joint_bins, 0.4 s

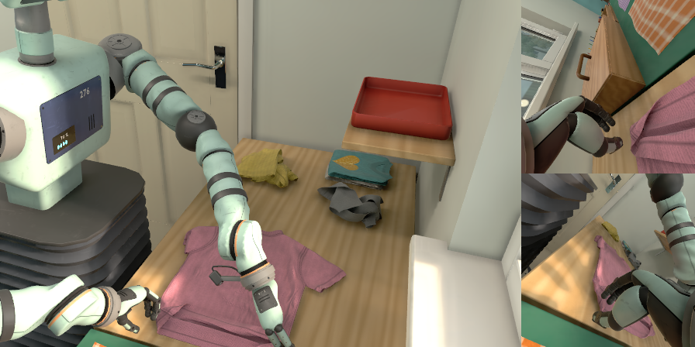R joints 25 80 -52 127 87 -26 -27, 345 -206 37, 13 14 -98, 30 94 18, 23, tips 13 22 105, 18 57 105, 3 57 105. L joints 87 -5 -90 32 64 -33 22, 618 -168 44, 40 14 -91, -50 86 -9, 19, tips 12 -23 104, 18 -55 105, 3 -55 105. Torso joints 228. Base. Camera 719 -689 723, -24 82 -52, 95 30 2

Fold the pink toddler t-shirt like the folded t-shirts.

123 132 149 141 76 107 227 79 128 127 128 128 128 128 128 129 128 134 178 134 218 118 83 195 73 128 129 128 128 127 128 128 127 128 128 128 128 128
